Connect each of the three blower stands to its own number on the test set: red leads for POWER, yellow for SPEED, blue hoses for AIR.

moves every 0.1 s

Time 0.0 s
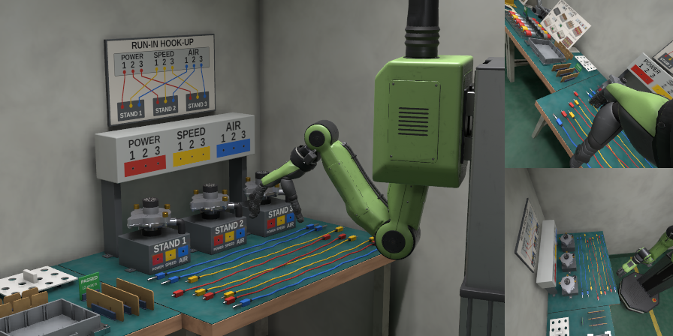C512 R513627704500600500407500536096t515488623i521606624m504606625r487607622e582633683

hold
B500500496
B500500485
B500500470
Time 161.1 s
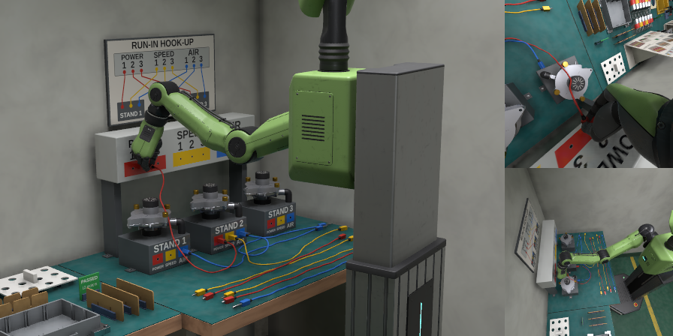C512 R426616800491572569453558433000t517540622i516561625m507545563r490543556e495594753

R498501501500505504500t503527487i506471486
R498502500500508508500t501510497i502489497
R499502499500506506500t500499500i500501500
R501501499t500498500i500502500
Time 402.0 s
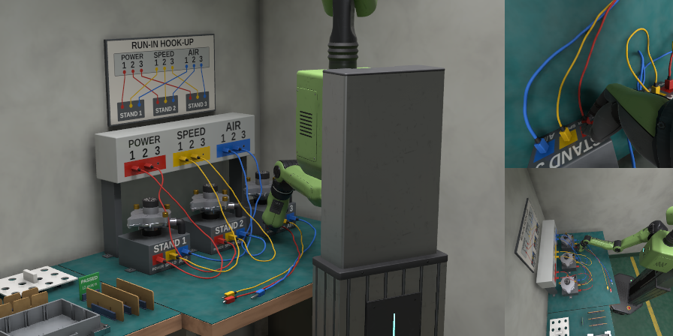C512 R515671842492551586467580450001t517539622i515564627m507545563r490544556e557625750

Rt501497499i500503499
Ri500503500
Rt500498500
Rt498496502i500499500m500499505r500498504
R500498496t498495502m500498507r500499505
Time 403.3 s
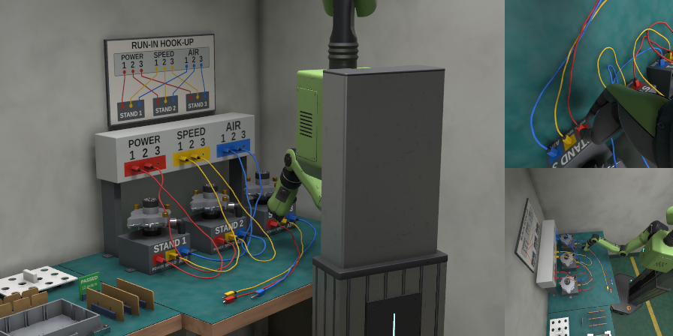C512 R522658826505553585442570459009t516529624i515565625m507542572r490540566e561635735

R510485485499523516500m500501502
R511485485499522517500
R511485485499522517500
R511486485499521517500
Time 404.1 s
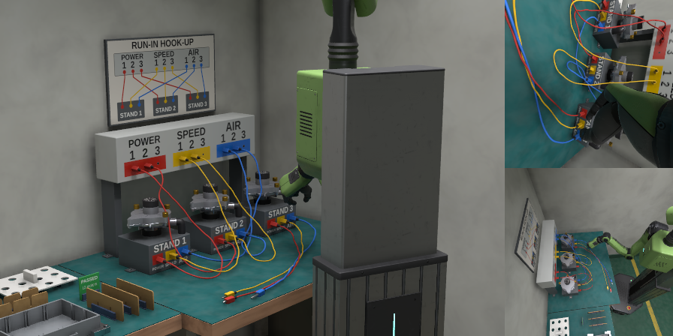C512 R532646812525565572404529507010t516529624i515565625m507543574r490540566e569641720

R514487483499519519500
R514489482499518520500
R515490482499518521500
R515491481499518521500
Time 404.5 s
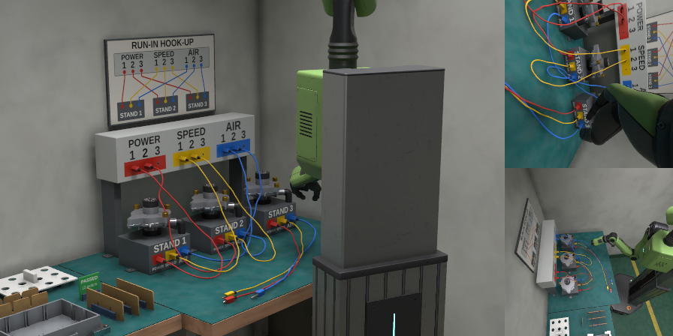C512 R538641804523574563406499535010t516529624i515565625m507543574r490540566e576643712

R515493480498517522500
R516496480499516522500
R516498480499515523500
R515501479500513524500
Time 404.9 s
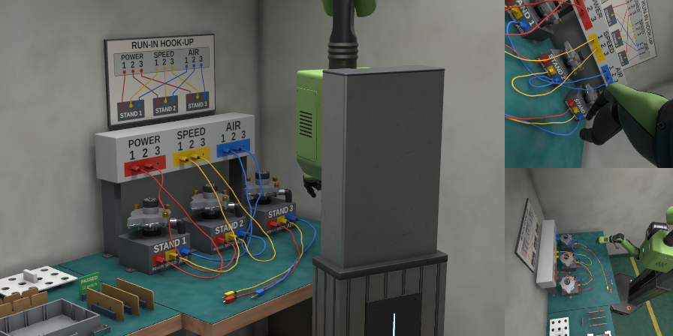C512 R546638794509582556426468559010t516529624i515565625m507543574r490540566e589644700

R514503479501511524500
R513507478499508523500
R512511478495507522500
R509515480491506516500
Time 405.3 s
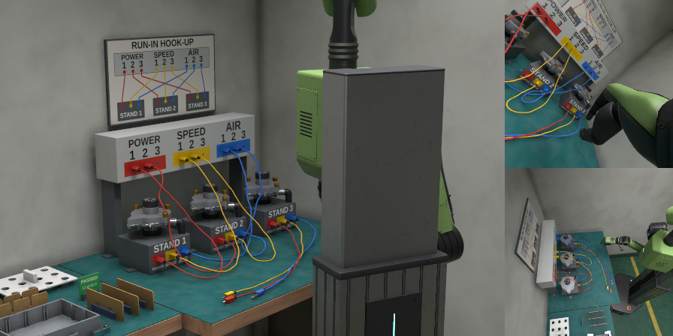C512 R551641784487584553450448570010t516529624i515565625m507543574r490540566e608639685

R507520483488506509500
R504518488489504503500
R501511493492503499500
R500505497495501498500
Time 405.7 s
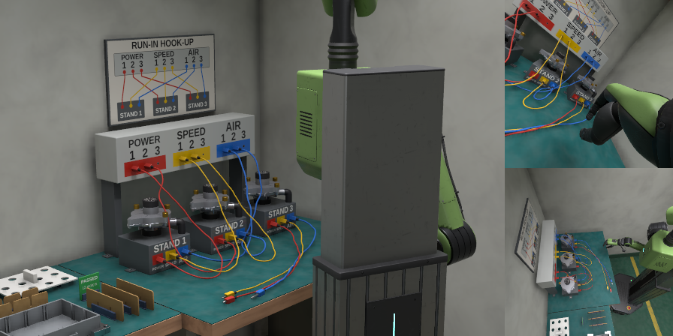C512 R553648778484590541459457580010t516529624i515565625m507543574r490540566e611637681

hold
hold
hold
hold
B500500504
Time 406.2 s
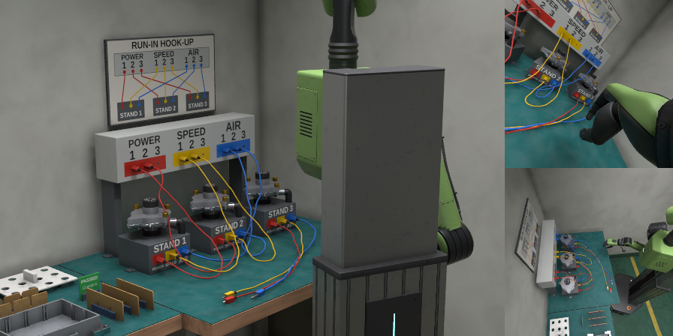C512 R553649778485591539458458581010t516529624i515565625m507543574r490540566e610637681

B500500511
B500500519
B500500525
R499500500 B500500532
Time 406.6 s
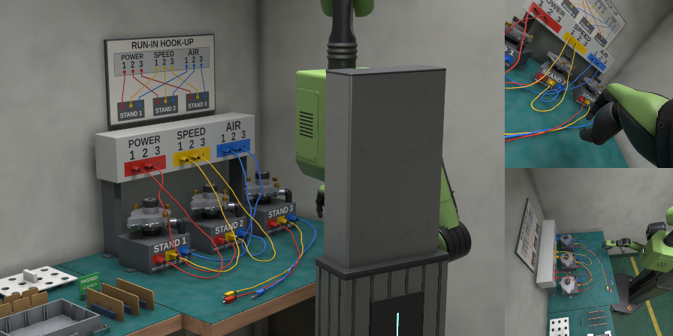C512 R546649777483591538453458578010t516529624i515565625m507543574r490540566e609637684

B500500538
B500500543
B500500548
R499500500 B500500553
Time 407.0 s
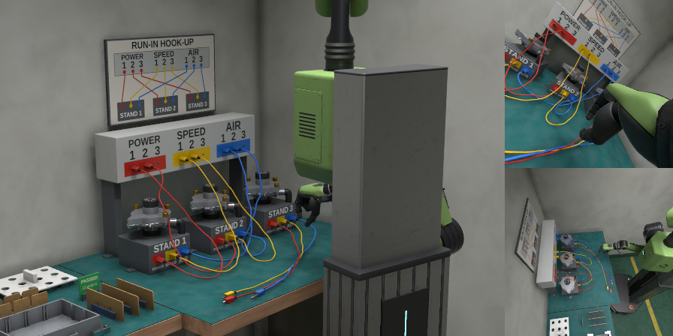C512 R534649776478591536445458572010t516529624i515565625m507543574r490540566e607637691

B500500559
B500500564
B500500567
B500500571
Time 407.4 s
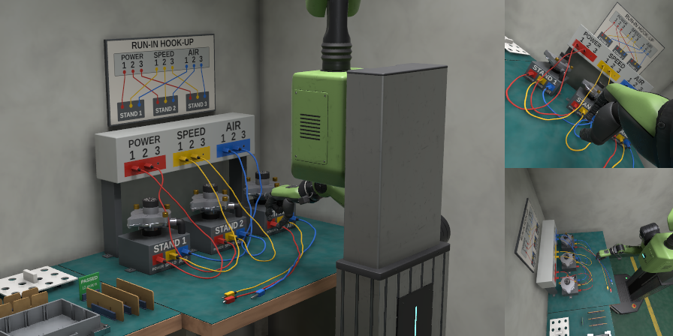C512 R511649769471591530430458558010t516529624i515565625m507543574r490540566e601637700

B500500574
B500500577
B500500579
B500500581
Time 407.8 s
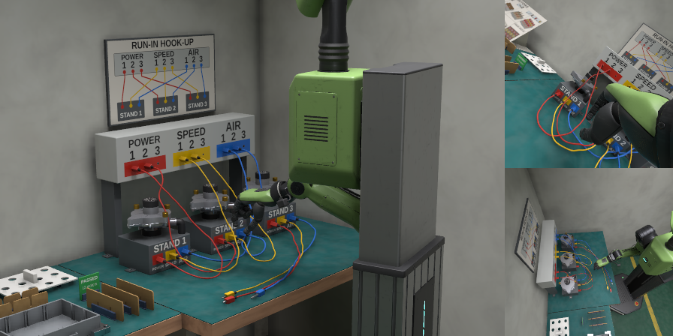C512 R489649755465591522418458540010t516529624i515565625m507543574r490540566e593637710

B500500582
B500500583
B500500584
B500500583
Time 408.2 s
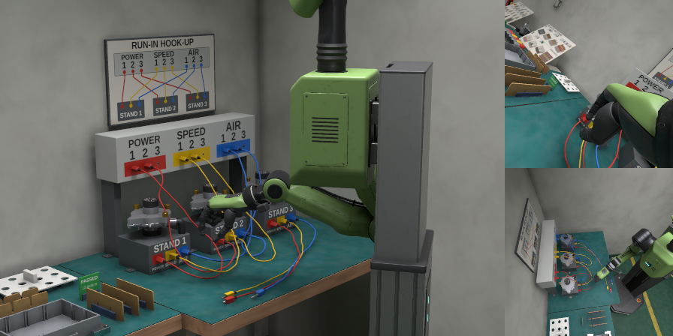C512 R472649739461591514411458521010t516529624i515565625m507543574r490540566e582637719

B500500582
B500500581
B500500580
B500500577
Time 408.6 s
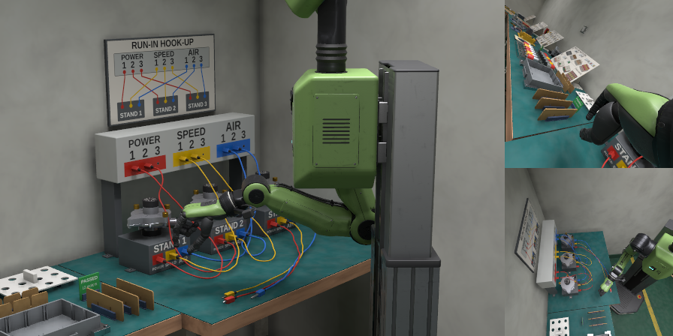C512 R456649713458591502409458495010t516529624i515565625m507543574r490540566e569637724

B500500573
B500500570
B500500566
B500500562
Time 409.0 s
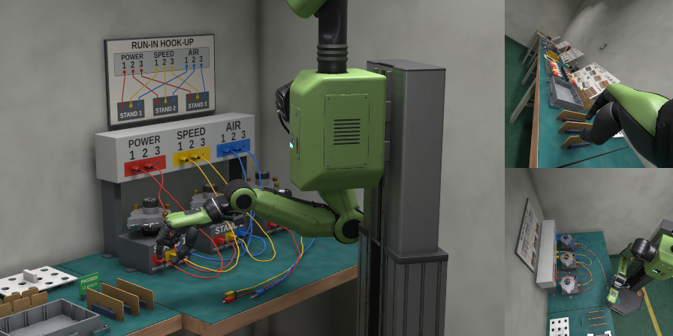C512 R449649691459591494412458476010t516529624i515565625m507543574r490540566e557637726

B500500557
B500500553
B500500547
B500500541
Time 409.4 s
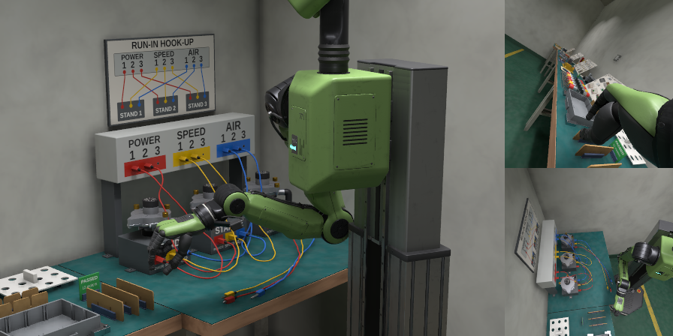C512 R447649675460591487417458463010t516529624i515565625m507543574r490540566e548637726

B500500535
B500500529
R500500501 B500500523
B500500517
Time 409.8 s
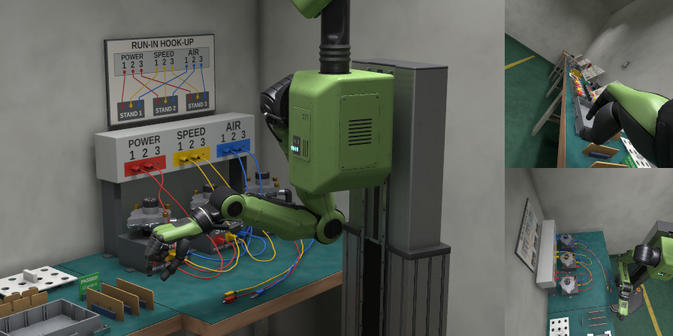C512 R447649666461591484420458456010t516529624i515565625m507543574r490540566e543637725

B500500510
B499500502
B493500490
B483500474
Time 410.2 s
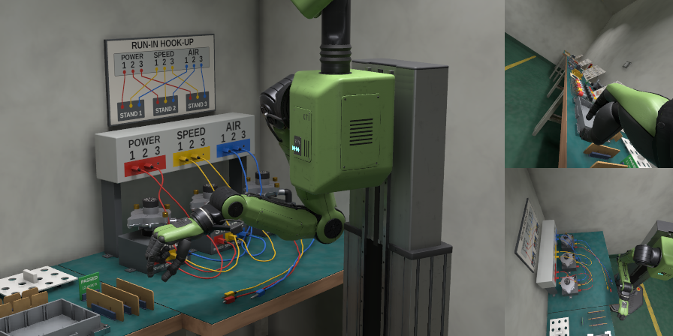C512 R448649667462591484420459456010t516529624i515565625m507543574r490540566e543637726

R502499502 B472501458
B463502445
B457502437
R501499500 B454503434
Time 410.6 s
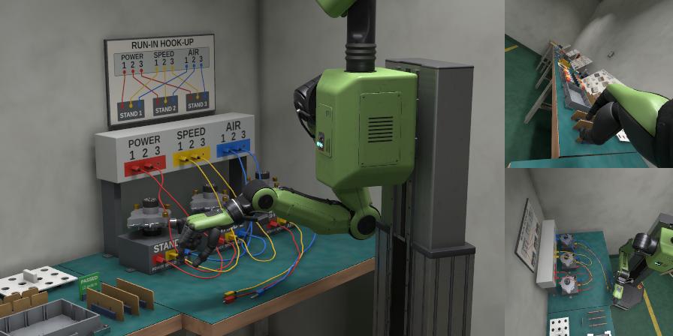C512 R463649689459591490415458469010t516529624i515565625m507543574r490540566e566637734

R500499500500500500500 B454503434
R500499500 B459502441
B465502450
B474501461
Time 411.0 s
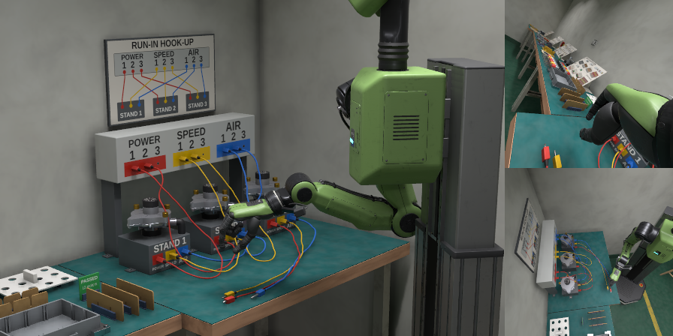C512 R487649715458591498410458487010t516529624i515565625m507543574r490540566e594637738

B485501478
R498501498
hold
R497501499
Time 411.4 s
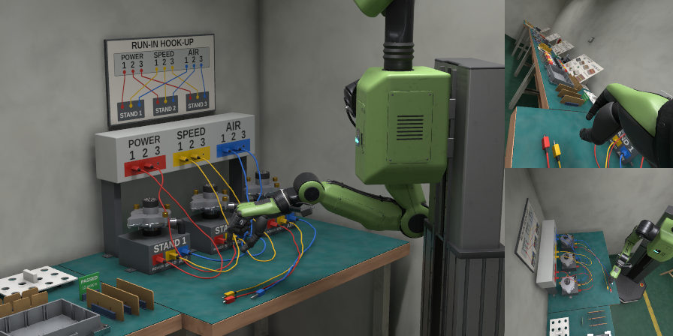C512 R490649717458591499410458489010t516529624i515565625m507543574r490540566e600637737

hold
hold
hold
hold
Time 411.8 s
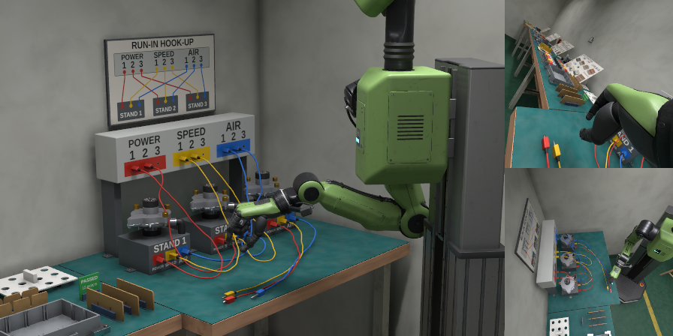C512 R490649717458591499410458489010t516529624i515565625m507543574r490540566e600637737

R503502501499500500500
R507504503497501500500
R509506506494503499500
R510507508490505497500
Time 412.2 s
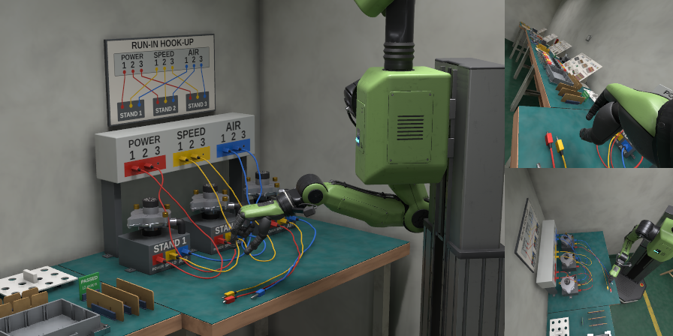C512 R493651719459591494409459494010t516529624i515565625m507543574r490540566e603635742

R512509508486508494500
R513510509484510492500
R514511510482512491500
R515512510481514491500
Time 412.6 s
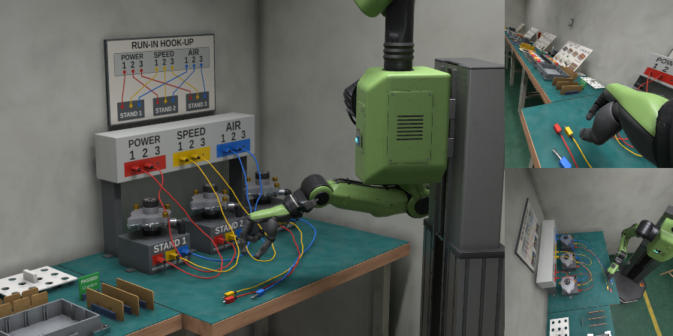C512 R499656722468592477406472519010t516529624i515565625m507543574r490540566e606629755

R515513510481514492500
R514515510481515492500
R515517510481516492500
R516519510483515492500
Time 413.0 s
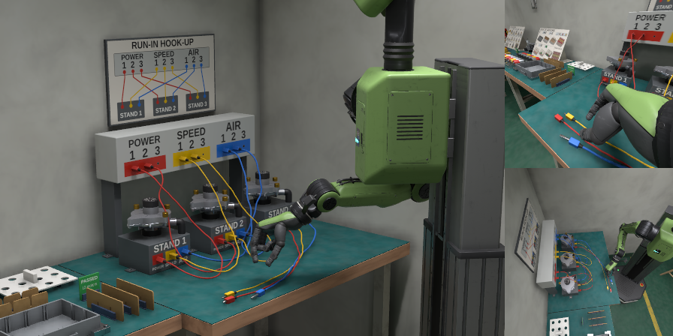C512 R506663726473586457411494545010t516529624i515565625m507543574r490540566e609621766

R516523509489510493500
R515527508494505495500
R510523505
R504516502500501499500
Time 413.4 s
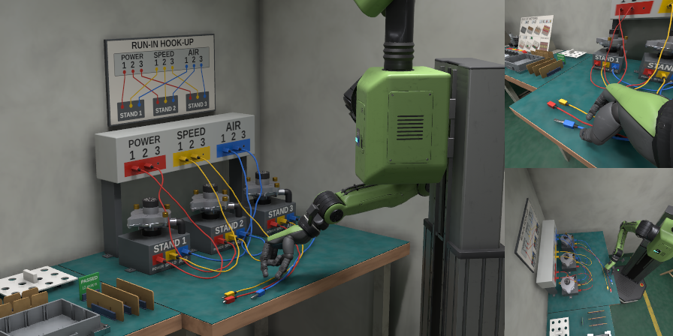C512 R512673729474584452414503551010t516529624i515565625m507543574r490540566e613617767

R501508500
hold
hold
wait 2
R498500497499501501500
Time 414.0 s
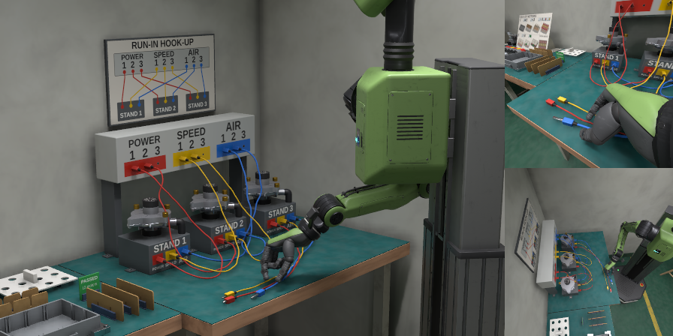C512 R512674729474584453414503552010t516529624i515565625m507543574r490540566e613618765

R495501495497501503500
R492504492495503505500
R490507489493504506500
R490509487493504506500
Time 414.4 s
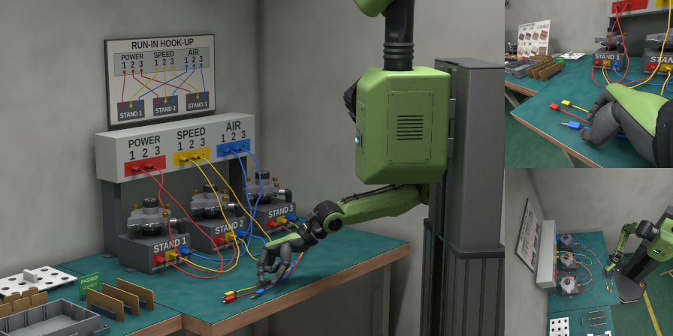C512 R508675725467579448416502555010t516529624i515565625m507543574r490540566e614622758

R490510488495504505500
R493509492
R497507496
R499504499
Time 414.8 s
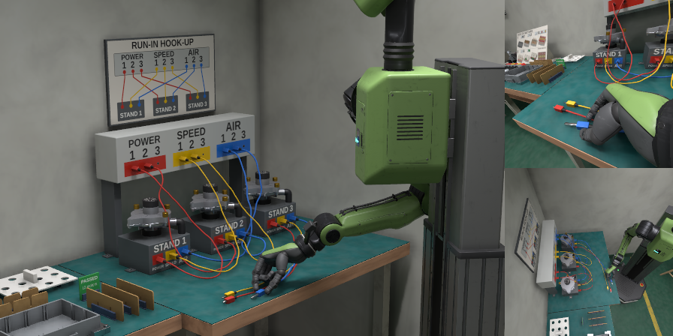C512 R505679721462575446418500558010t516529624i515565625m507543574r490540566e614626749

R500502500500500500500
hold
R501501499
hold
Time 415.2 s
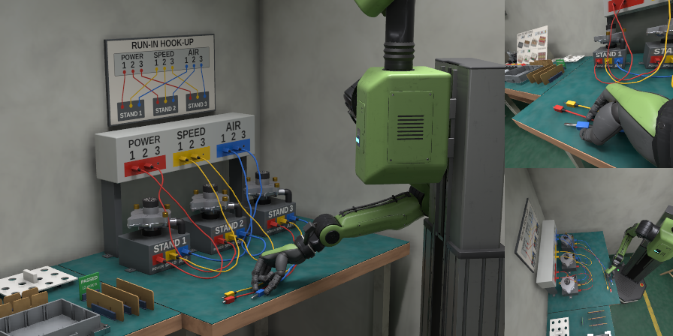C512 R505679721461575446419500558009t516529624i515564625m507543574r490540566e614627749

hold
hold
Rt499502500i500499501
Rt499505500i500496500
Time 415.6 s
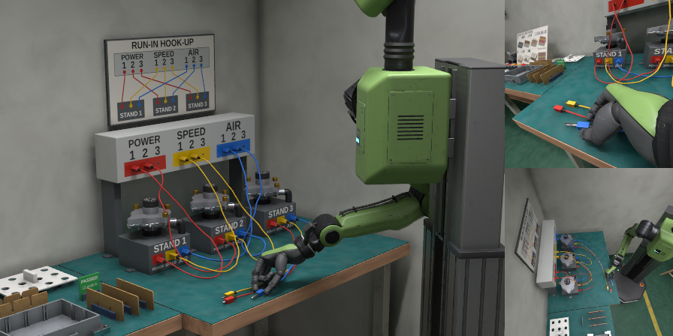C512 R505679721461574446419500558008t515530624i515563626m507543574r490540566e614627749

Ri501495500
Rt500505500i501494500
Rt500505500i501495500
Rt500503499i500496499
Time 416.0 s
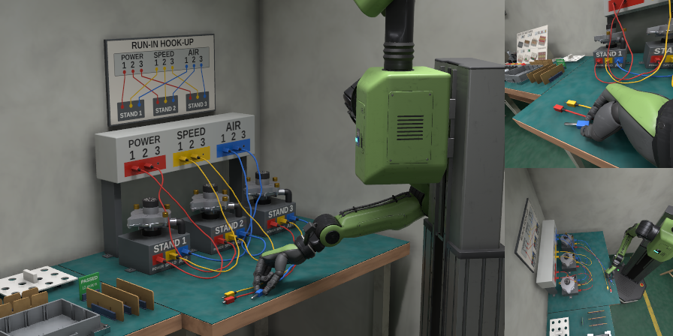C512 R505679721461575446419500558002t516535625i516559626m507543574r490540566e614627749

Rt501513495i502486494m500500498r500500498
Rt502523490i504477489m500500497r500500497
Rt501518493i503484493m500500497r500500497
Rt500512496i501490496m500500497r500500497
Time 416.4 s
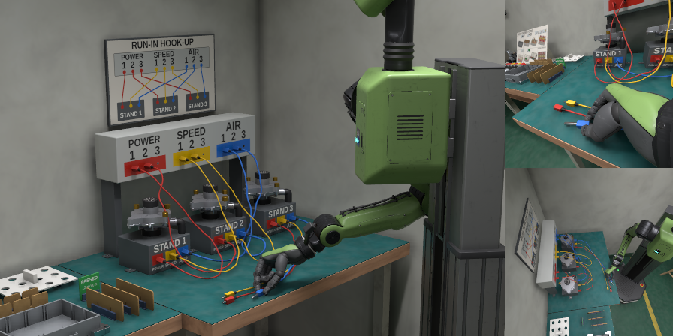C512 R505679721462575446419500558000t516536624i517558625m507543571r490540563e614627749

Rt501511496m500500497r500500497
R499496503m500500497r500500497
R499491507500500499500m500500497r500501497
R497486513500501497500
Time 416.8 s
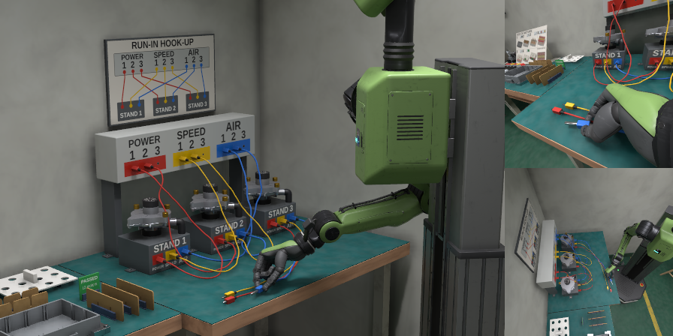C512 R505677723463575446419501558001t516535624i516558625m507544567r490541559e613626752

R495482520500502495500m500500497r500501497
R491476527502504494500
R487471533503506493500m500500497r500501498
R484466537504510493500t501512496i502488496m500501498
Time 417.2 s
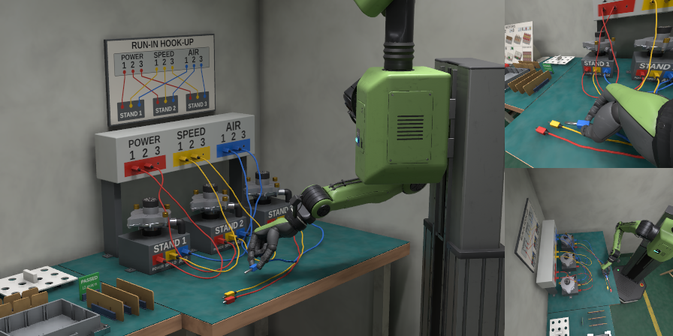C512 R501666737466580451423507564001t516535624i516558625m507544564r490542556e604617774

R483463538506514494500t501515495i503485495r500501499
R482461536507516497500t501518493i503483493
R483462534506518500500t502521492i504480492
R486467530505517502500t503523491i504478490
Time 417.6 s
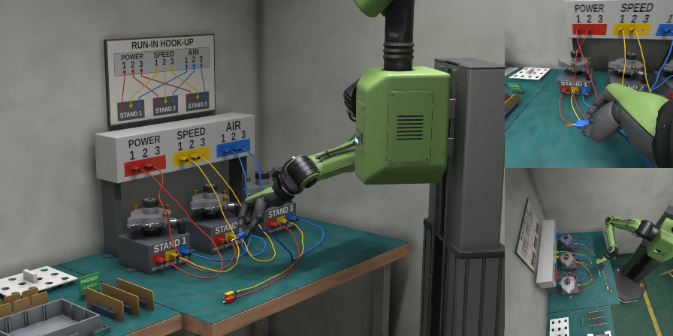C512 R493649753459585467442504581000t515536623i523557625m507545563r490543555e586601795

R489473524504516503500t503526489i501475488
R492482517502513503500t505525489
R495489511501509502500t506525489
Rt506520492i503481492m500501499
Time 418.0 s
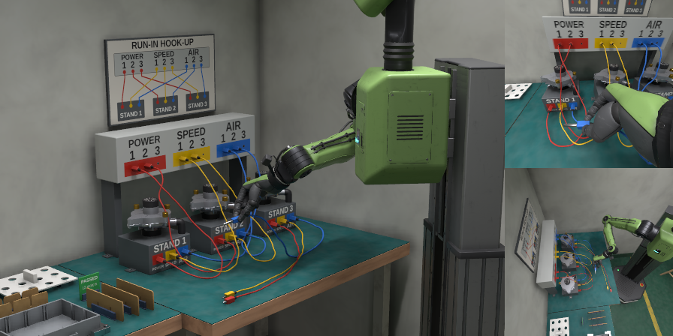C512 R490643759451584476455499589000t514536624i517558625m507545563r490543555e579596799

R499498502500501501500t504511496i500489496r500501500
Rt504510497
R500500500
Ri501490496
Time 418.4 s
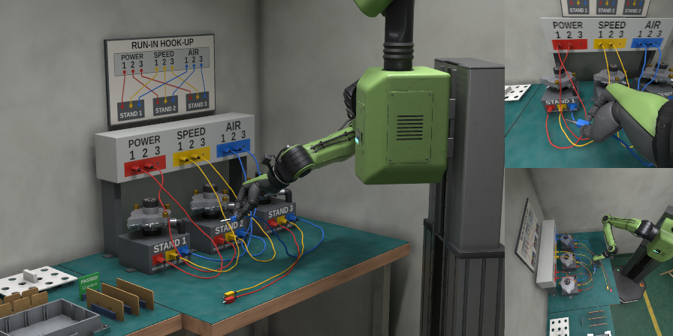C512 R490642760451584477456499590002t517535624i516558625m507546562r490544555e578595799

hold
B500500498
Rt500512496 B500500487
B500500471
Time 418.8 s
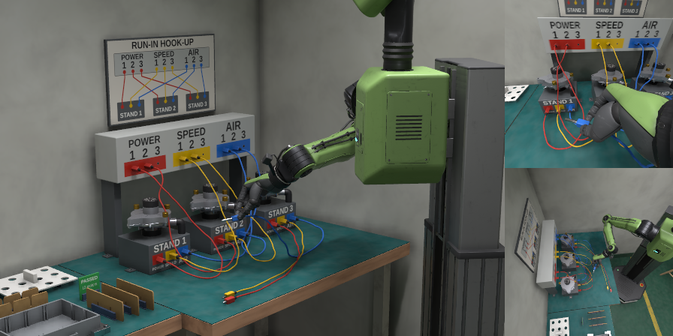C512 R491642763450584478459499591002t517535624i516558625m507546562r490544555e580595799

B500500456
R502500501 B500500444
B500500436
B500500433
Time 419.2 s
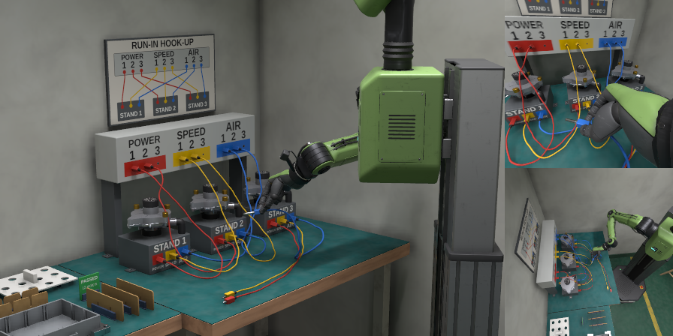C512 R508642779447584487475500597002t517535624i516558625m507546562r490544555e599594800

B501500435
B501500441
B501500450
Rt499511496 B501500464
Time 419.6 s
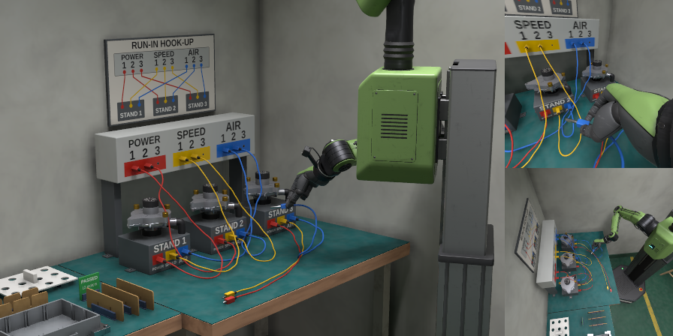C512 R526642792445584496492500600002t517535624i516558625m507546562r490544555e620594797

B501500481
R499500499
R498500499
hold
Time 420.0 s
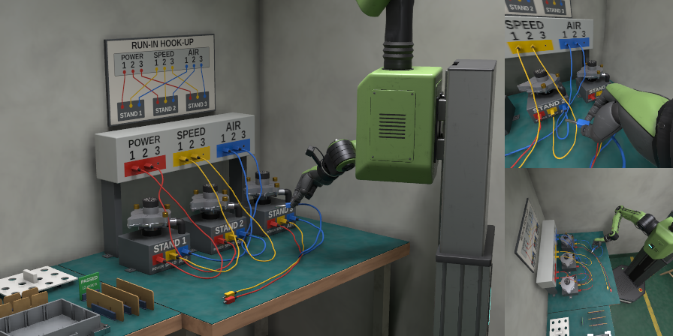C512 R528642793445584497494499600002t516535624i516558625m507546562r490544555e624595795

hold
hold
R500498502
R498495505501500501500
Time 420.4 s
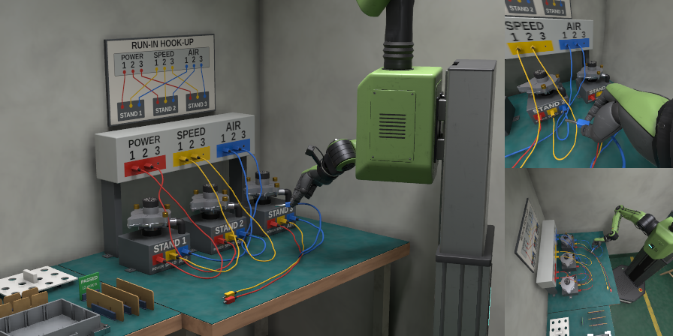C512 R527642794445583498494499600002t516535624i516558625m507546562r490544555e624594796

R497488513504503501500
R496480521507509501500
R494473529509515502500
R492468535509519503500t499512496i502488496
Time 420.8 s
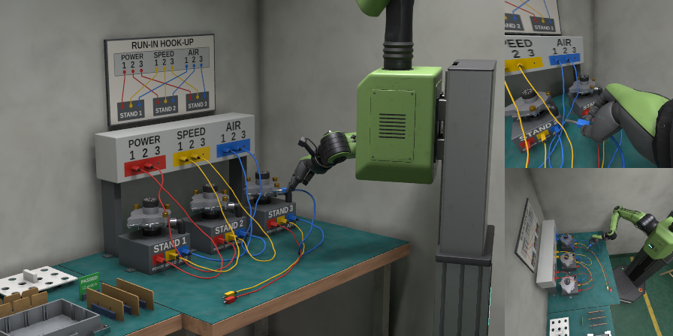C512 R525632805444581515510489599002t516535624i516558625m507546562r490544555e620594798

R491466540508521504500t500515495i503485495
R491467544506521505500t500518493i503482493
R491470548504521505500t501520492i503480491
R491473551502521506500t502523491i504477490
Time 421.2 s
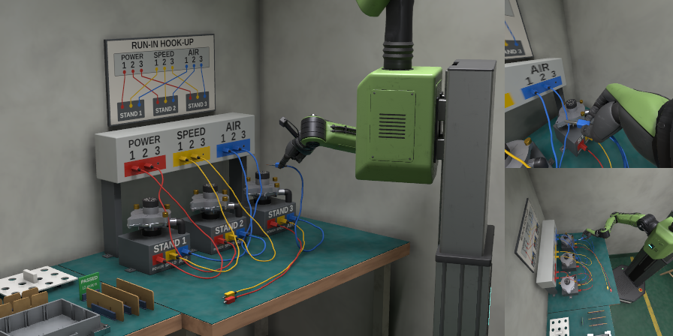C512 R521620822447577536538484591001t515536624i516558625m507546562r490544555e608604797

R490478553499521506500t502525489i505475488
R490484554496520505500
R488492554493519505500
R486498552491516505500
